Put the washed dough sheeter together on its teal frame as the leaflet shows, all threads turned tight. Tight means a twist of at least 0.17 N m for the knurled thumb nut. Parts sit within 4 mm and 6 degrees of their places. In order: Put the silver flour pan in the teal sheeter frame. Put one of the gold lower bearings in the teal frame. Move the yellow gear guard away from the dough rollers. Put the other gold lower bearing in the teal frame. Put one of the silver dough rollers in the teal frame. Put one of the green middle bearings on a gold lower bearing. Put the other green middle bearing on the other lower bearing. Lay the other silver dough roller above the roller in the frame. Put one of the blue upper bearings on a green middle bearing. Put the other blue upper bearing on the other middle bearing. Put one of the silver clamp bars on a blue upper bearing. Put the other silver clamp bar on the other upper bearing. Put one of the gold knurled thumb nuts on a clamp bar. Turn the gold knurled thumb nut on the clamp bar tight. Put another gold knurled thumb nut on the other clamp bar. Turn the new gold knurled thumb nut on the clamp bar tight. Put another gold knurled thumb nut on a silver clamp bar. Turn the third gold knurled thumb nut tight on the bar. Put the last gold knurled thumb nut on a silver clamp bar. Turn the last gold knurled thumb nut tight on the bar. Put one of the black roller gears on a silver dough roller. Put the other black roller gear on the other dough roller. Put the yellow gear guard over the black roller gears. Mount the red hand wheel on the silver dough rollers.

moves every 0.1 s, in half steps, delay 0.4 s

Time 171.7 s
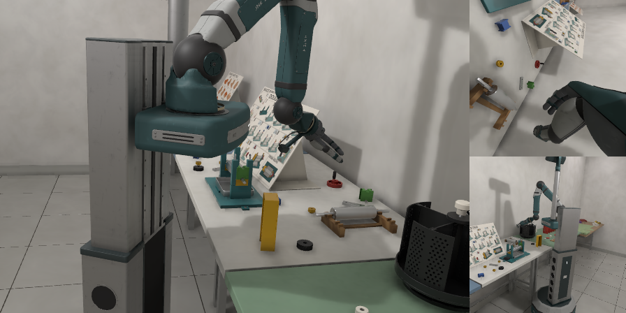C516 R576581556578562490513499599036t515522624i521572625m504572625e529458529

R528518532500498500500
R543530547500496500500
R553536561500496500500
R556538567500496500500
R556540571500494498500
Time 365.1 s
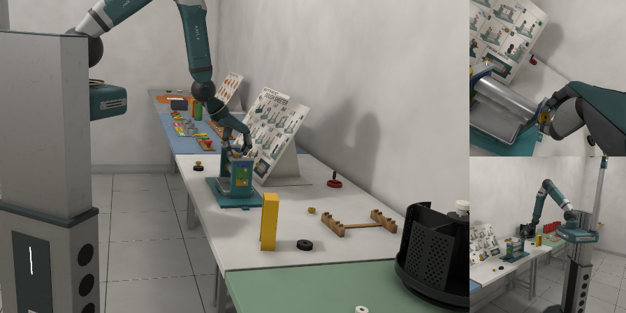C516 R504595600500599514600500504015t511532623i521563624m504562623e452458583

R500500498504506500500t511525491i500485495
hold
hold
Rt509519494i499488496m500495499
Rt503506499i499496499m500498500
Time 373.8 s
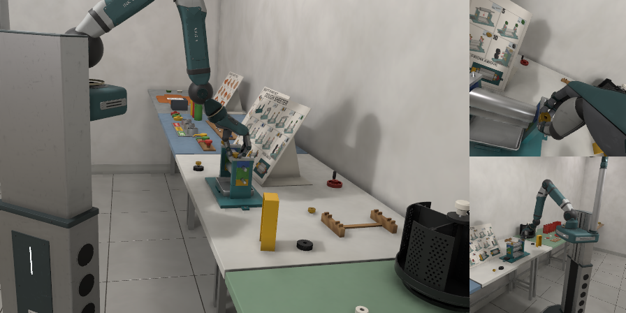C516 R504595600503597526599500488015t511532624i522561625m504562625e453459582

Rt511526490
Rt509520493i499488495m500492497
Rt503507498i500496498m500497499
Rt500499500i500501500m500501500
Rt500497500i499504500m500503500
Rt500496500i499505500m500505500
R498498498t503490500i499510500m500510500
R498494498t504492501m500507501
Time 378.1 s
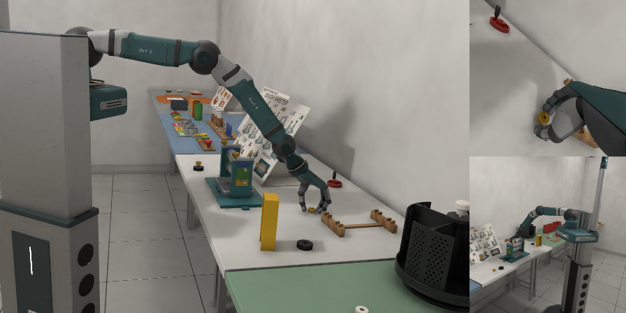C516 R568633585500600500600500507033t515523624i521571625m504571625e477519575

Rt500503500i500495500m500495500
Rt500503500i500495500m500495500
Rt500503500i500494500m500495500
Rt500498500i500499500m500495500
Rm500495500
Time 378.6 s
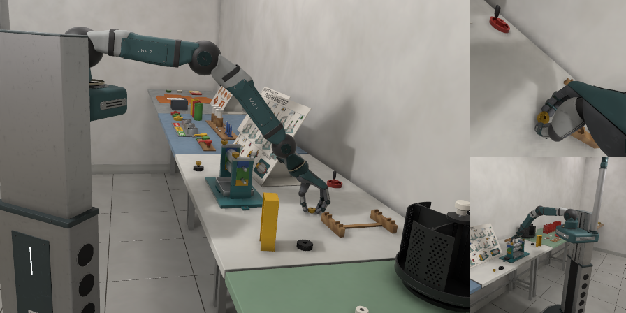C516 R568633585500600500600500507022t515527624i521565626m504564625e477519575

Rt500502500i500497499m500499500
Rt500508499i500494499m500500499
Rt501511498i500492498m500499499
Ri500494498
Ri499493498m500497499
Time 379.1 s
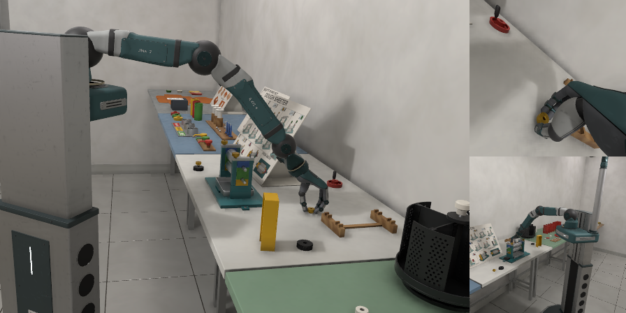C516 R568633585500600500600500507019t515526624i521562626m504559626e477519575

hold
hold
hold
hold
hold
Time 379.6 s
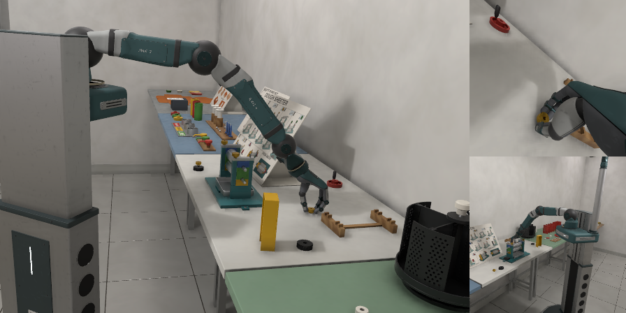C516 R568633585500600500600500507017t515528624i521561626m504559625e477519575

R500478500
R496452502
R478430511500498500500
R457422521500496500500
R438424529500494500500t501510498i500492498
R427430535500492502500t501512497
R421434537500492502500t501513497i500491497
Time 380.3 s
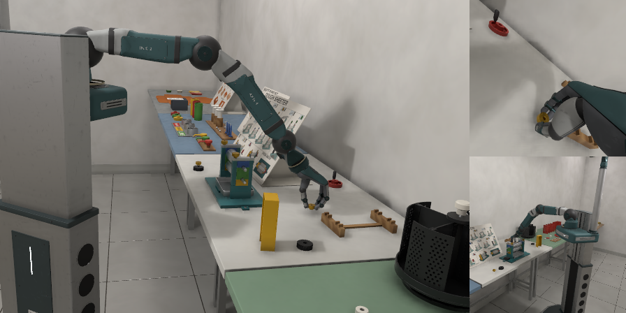C516 R568627585500600500600500507017t515528624i521561626m504559625e476509575

R419436535500492502500
R417436534500492502500
R416436532500492502500t502512497
R416436530500492502500
R416438528500492502500
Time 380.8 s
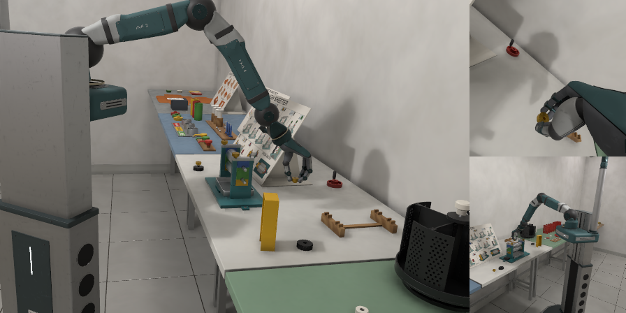C516 R549607593501600500599499513016t515529624i522561626m504559625e468481579

R414448526500492502500
R419466522500492502500
R446498516500494502500
R473526509
R491526505
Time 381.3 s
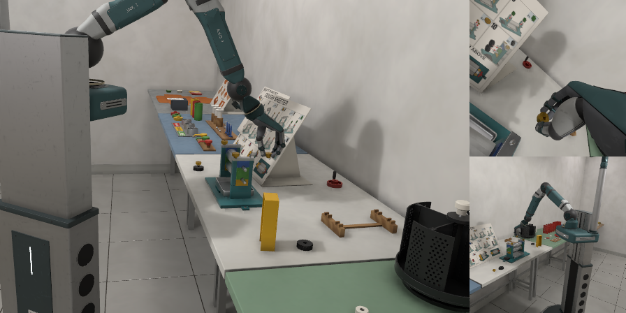C516 R527590601501600500598499520016t515529624i522561626m504559625e454460582

hold
hold
hold
hold
hold
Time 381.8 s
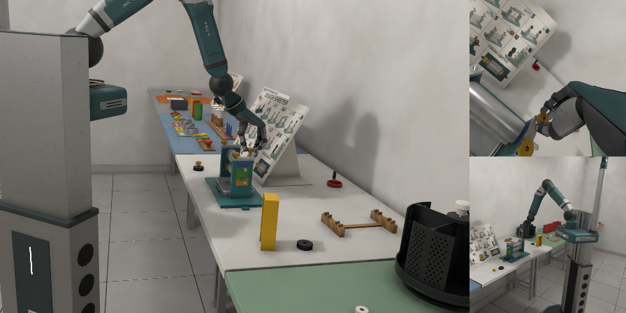C516 R517591603500600500597500524016t515529624i522561626m504559625e452459584

R500500500498498500500
R498502498498496498500
R498506498498496496500
R500508498
R500510500
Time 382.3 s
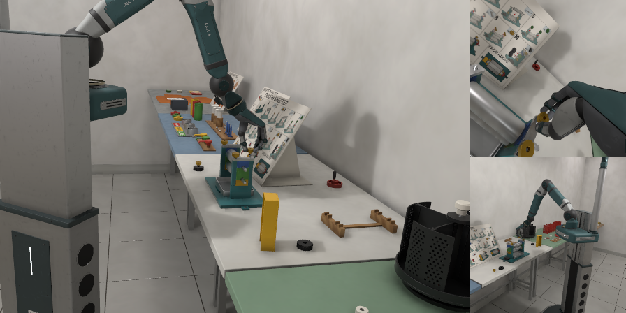C516 R517591604500600500597500524016t515529624i522561626m504559625e452459584

R500510500
R500510500
R500508500t503512497i499490497
hold
hold
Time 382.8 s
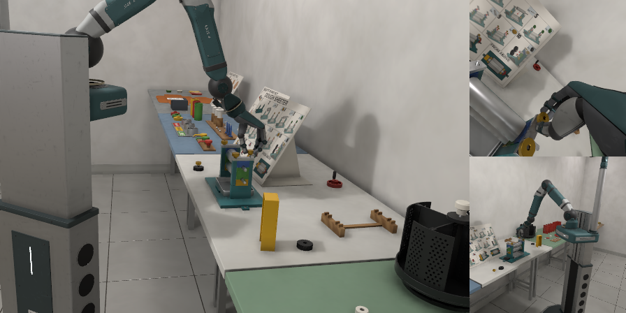C516 R517593603502600499597498526016t515529624i522561626m504559625e454460584

R500504498508510501500t503514496i499489496m501497498
R500504498514520504500t504516495i499488496m501496498
R500504496518524504500t504517495
R498504496518526502500
R498504496518524502500
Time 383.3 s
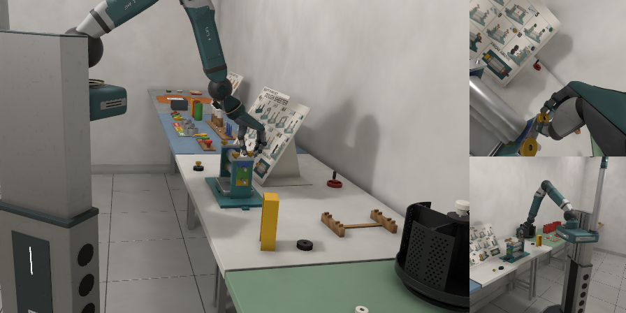C516 R517594603502600500597498525016t515529624i522561626m504559625e454461584

R498504496518524502500
R498504496520526500500
R498504498520526498500
R498504498520524498500
R498504498520522498500
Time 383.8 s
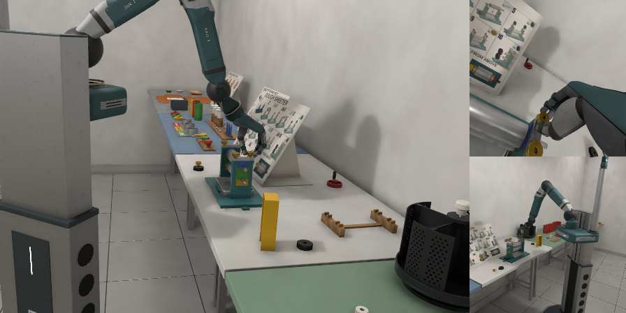C516 R517594603502599515600498503016t515529624i522561626m505559625e455461583

R498504498512514497500i498487495
hold
R500502502502502500500m500497500
hold
hold
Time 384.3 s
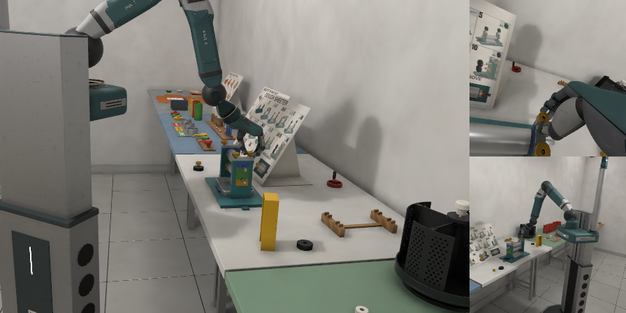C516 R517594602508594532598498481016t515529624i522561626m505558624e456463582

R500502502498498500500t502513497i500490497m500498500
R502502502494494499500t501504499i500497499m500499500
R503502504492490497500t500499500i500501500m500501500
R505500505490486497500t500497500i500503500m500503500
R507498507486482496500t500496500i500505500m500506500
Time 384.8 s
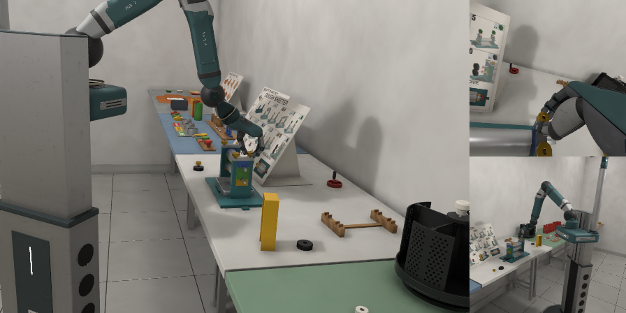C516 R517594602509594533598498480016t516529624i520561626m504558625e456463582

R507498507484480496500t500485500i500517500m500518500
R507498505482480496500t500476499i500522500m500522501
R507498505482478496500t499481499m500516500
R507496507483478494500t499494499m500511499
R507496507481478494500t499502500m500506499
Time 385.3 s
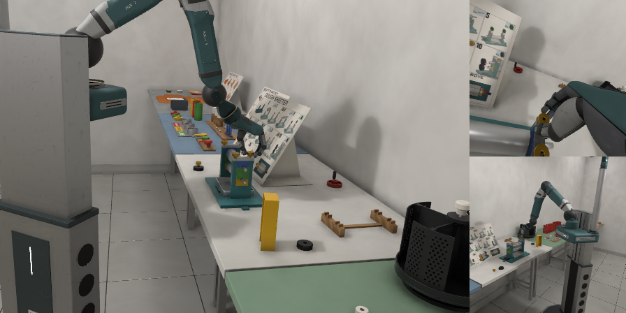C516 R518594603508597524600494493026t516523625i521566626m504563625e456462583

R507496505480476496500
R507498507482478496500
R514498520490484497500
R520500531496490500500
R529500526t501501500
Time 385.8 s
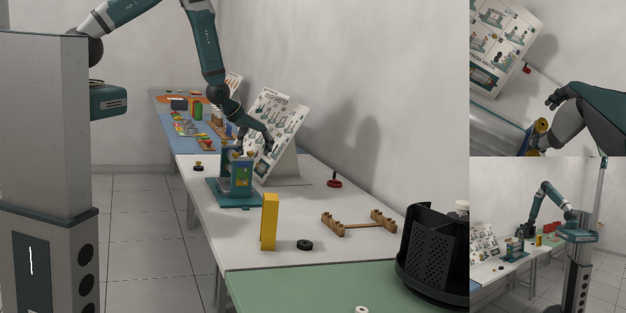C516 R520593604509599508598490515065t515506624i521586626m504586625e455462584

R537500515t501505500
R539500497502504498500t499508501
R535500480502506498500t496509501
R514500469500506500500t492508500
R490500467500506500500t490503500
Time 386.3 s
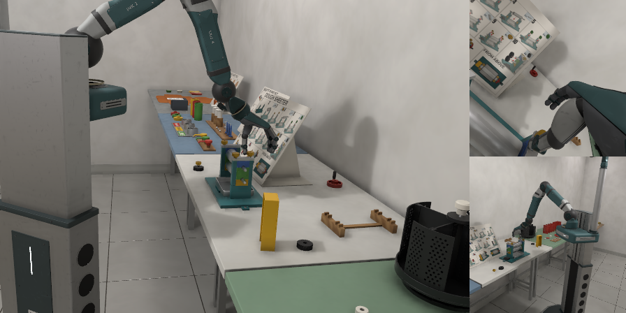C516 R525593609509600502596490527071t518501624i521586626m504586625e457465586

R473500475t492499499
R463502487t494495500
R465504506500496500500t498492500
R473502521500494500500t502490500
R486502531500494500500t505491500
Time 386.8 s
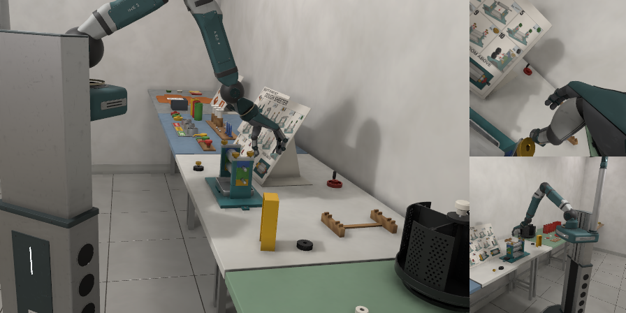C516 R529593603510599503597490521056t515515625i521586626m504586625e457464583

R500502532500494500500t509495500
R519500526t511501501
R535498514t511505501
R541500497502504500500t506508501
R535500480502506500500t501509500
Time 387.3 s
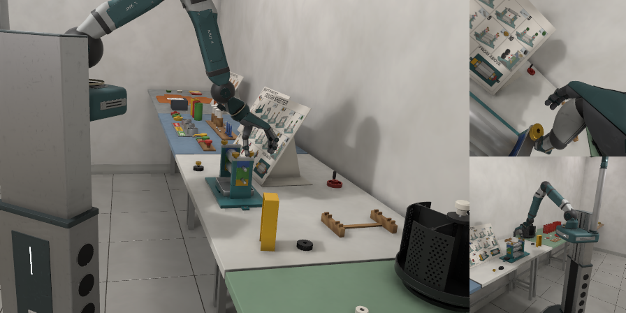C516 R523593606510599502596490526069t506502623i521586626m504586625e456464586

R514500467500508500500t496509500
R492500465500506500500
R475502473t493499500
R463504485t491494500
R461504505500498500500t492489501
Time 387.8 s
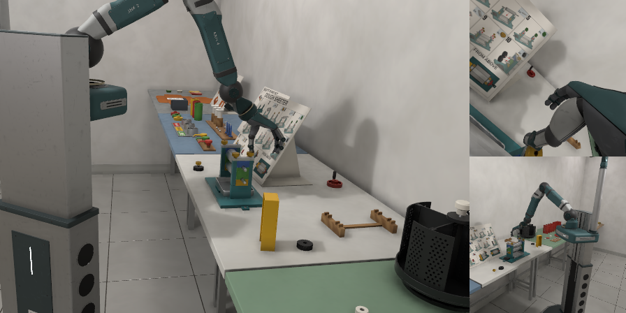C516 R530593607510599502597490524063t524508624i521586626m504586625e458466584

R467504522500494500500t496484501
R482504532500494500500t502483501
R498502534500494500500t508487500
R517500528t511496501
R533500514t512503501
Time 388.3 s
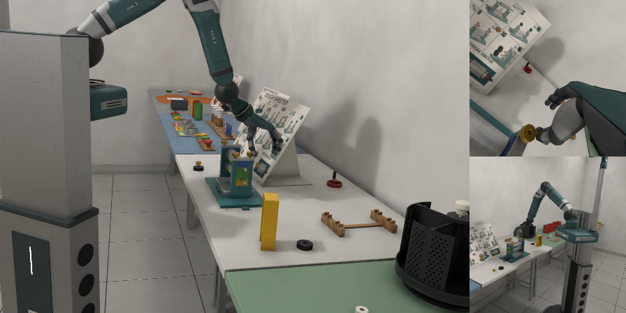C516 R525593603510599502597489523054t507517623i521586626m504586625e456463584

R539500495502504500500t509507501
R535500480502508500500t503510501
R516500470500508498500t497510500
R494500463500506498500t495509500
R475500471t490504500
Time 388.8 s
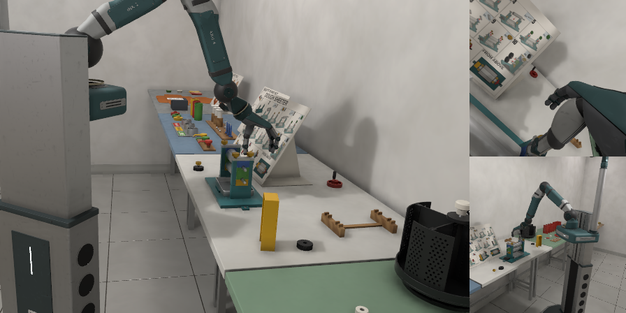C516 R527593609510599502596490527075t520497624i521586626m504586625e457465586

R463504485t489496501
R461506505498496502500t488489501
R465506524500494502500t488482501
R476506533500492502500t493476501
R486506533500492502500t499471501
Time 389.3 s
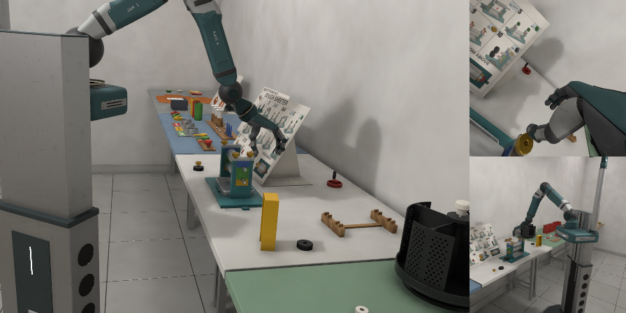C516 R528593602511599503597489521050t524521623i521586626m504586625e457464583

R501506526t507467501
R514506514t512466500
R521506494502504502500t517468500
R517508476502508502500t520471499
R503510462502510500500
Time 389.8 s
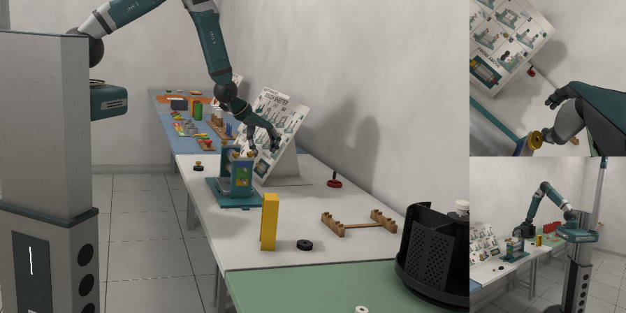C516 R526593608511599502596489527048t498523621i521586626m504586625e456464586

R483510460502508500500t514480496
R464512467500506500500t508482496
R452512480t504480495
R450512498500498502500t501476496
R456512517500494502500t500473496
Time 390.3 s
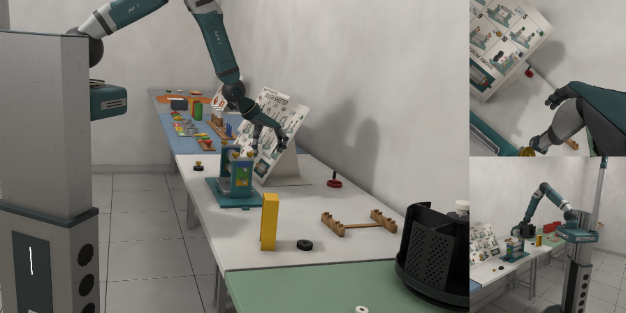C516 R531592605511599502597489523066t518506625i521586626m504586625e457465584

R464510530500494504500t502471497
R476510533500494504500t505472498
R493510525t510471499
R513510512t508473499
R533502494502504500500t502490500
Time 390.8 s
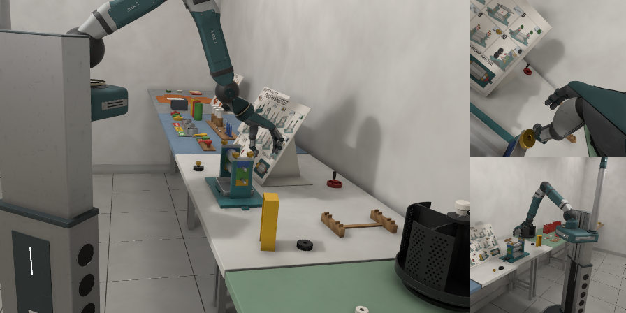C516 R526592605512599502596488524047t513524622i521586626m504586625e456463585

R533502478500506500500t495505503
R516500466500508498500t493509503
R497500457500508498500t487513502
R474504463t483506501
R456504479t485498500
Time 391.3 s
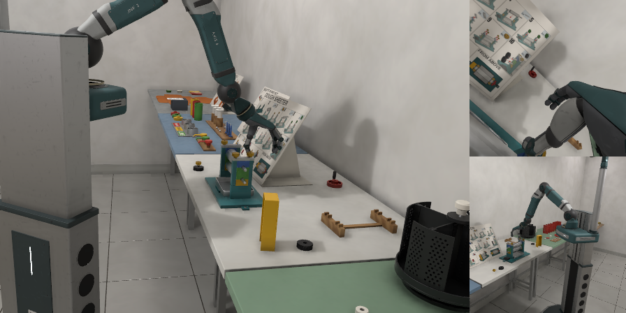C516 R529594608509600503596490525076t527496621i521586626m504586625e458466585

R464502496t489495500
Rt497496500
Rt502497500
Rt505498500
hold
